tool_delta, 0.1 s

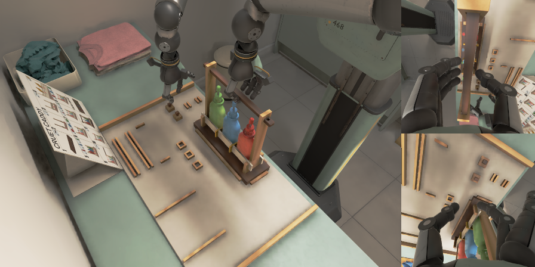R -101 756 744, 1 100 2, 44 -2 90, 34, tips 0 -27 145, 23 102 129, 0 25 146, -23 103 129. L 118 623 612, 5 100 3, -82 6 -57, 28, tips 0 23 144, 23 -21 146, 0 -22 146, -23 -22 146. Base. Camera 949, -1 80 60, 100 1 0

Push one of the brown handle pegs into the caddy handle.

R509515538500500529501t500500500i500500500m500500501r500500500 L505499479500500500501t500500501i500500500m500500500r500499500 B500500500
